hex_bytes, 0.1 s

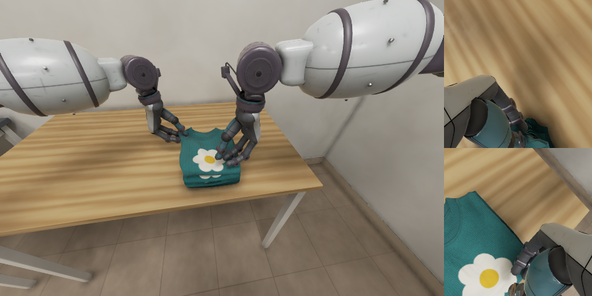R 8 323 323, -60 76 -25, 70 65 30, 16, tips 21 41 153, 30 75 154, 5 79 156. L -160 360 478, 70 71 9, 70 -71 8, 0, tips 19 -45 154, 31 -64 155, 8 -64 156. Base. Head -10 42. Camera 1248, 0 67 74, 100 0 0

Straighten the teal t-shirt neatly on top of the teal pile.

82C760873800800800E15800800800800800800800800800800800800800800800FFF800800800800800800800800800800800800800800
